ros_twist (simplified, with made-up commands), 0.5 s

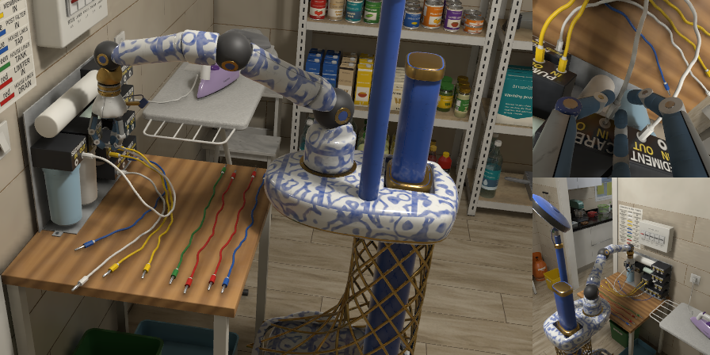R 648 133 225, 5 -1 -100, 3 100 -1, 21, tips 0 -18 147, 15 9 147, -18 10 148. Base. Camera -39 1747 1075, 14 -87 -48, -98 -18 4

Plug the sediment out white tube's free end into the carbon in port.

twist: {linear: {x: -0.013, y: -0.001, z: -0.006}, angular: {x: 0.00, y: -0.58, z: 0.05}}
gripper: {position: 0.021}
thumb: {thumb_x: 0.000, thumb_y: 0.000, thumb_z: 0.000}
index: {index_x: 0.000, index_y: 0.000, index_z: 0.000}
middle: {middle_x: 0.007, middle_y: -0.001, middle_z: -0.002}
cmd_vel: {linear: {x: 0.000, y: 0.000}, angular: {z: 0.000}}
